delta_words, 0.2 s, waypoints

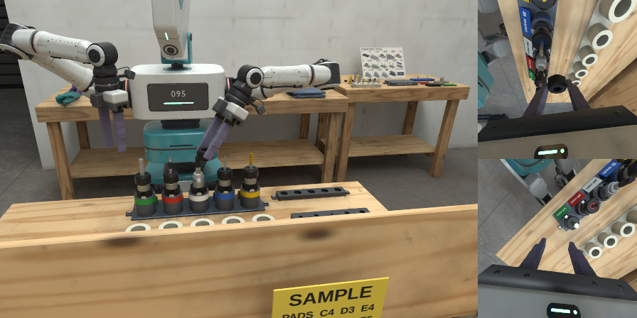R -362 371 973, 0 100 0, 76 0 -65, 59. L -97 390 969, -51 82 -26, 44 -1 -90, 48. Base. Camera 611, 0 39 92, 100 -1 0

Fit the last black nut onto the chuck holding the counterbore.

R right 0 tipaway 0 L left 22 up 6 away 31 cw 5 close 10 B500500500
